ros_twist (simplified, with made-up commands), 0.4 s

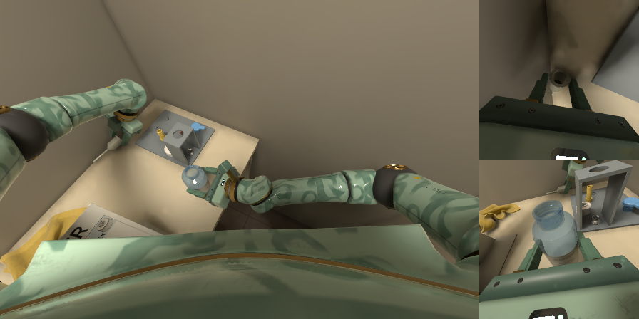R 324 118 63, 36 86 -37, 92 -39 0, 64. L 515 423 29, -18 57 -80, -57 -72 -38, 41. Base. Camera 113 -2 587, 47 -2 -88, -4 -100 0

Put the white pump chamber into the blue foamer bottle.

right_twist: {linear: {x: 0.000, y: 0.000, z: 0.000}, angular: {x: 0.00, y: 0.00, z: 0.00}}
right_gripper: {position: 0.059}
left_twist: {linear: {x: 0.000, y: -0.004, z: 0.005}, angular: {x: -0.01, y: 0.01, z: -0.01}}
left_gripper: {position: 0.031}
cmd_vel: {linear: {x: 0.000, y: 0.000}, angular: {z: 0.000}}
